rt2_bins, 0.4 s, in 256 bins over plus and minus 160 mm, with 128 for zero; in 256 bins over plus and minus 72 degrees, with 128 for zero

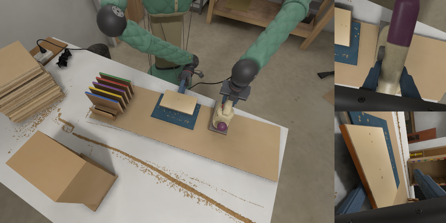R 733 24 857, 86 -40 -31, 28 -13 95, 90. L 900 222 990, 0 0 -100, 43 90 0, 34. Base. Camera 1306 -76 1669, -49 1 -87, 8 100 -3

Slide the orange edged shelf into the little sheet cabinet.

0 128 128 128 128 128 128 81 128 128 128 128 128 128 198 128 128 128
